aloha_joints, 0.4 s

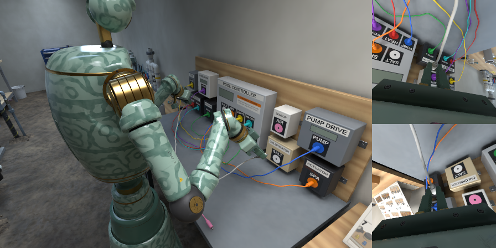R joints 11 36 -16 128 40 -112 88, 460 -333 192, 64 -29 -72, 41 91 -1, 12. L joints 15 3 -29 131 24 -143 94, 430 192 230, 61 35 -71, -47 88 3, 12. Torso joints 403. Base. Camera -37 -734 655, 38 79 -48, 89 -46 -6
[0.258, 0.046, -0.504, 2.289, 0.419, -2.490, 1.636, 0.11, 0.186, 0.626, -0.281, 2.234, 0.697, -1.952, 1.528, 0.11, 0.403, 0.000, 0.000, 0.000]

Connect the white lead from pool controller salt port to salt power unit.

[0.471, 0.164, -0.576, 2.086, 0.583, -2.207, 1.471, 0.00, 0.308, 0.682, -0.435, 1.957, 0.625, -1.482, 1.226, 0.00, 0.403, 0.000, 0.000, 0.000]
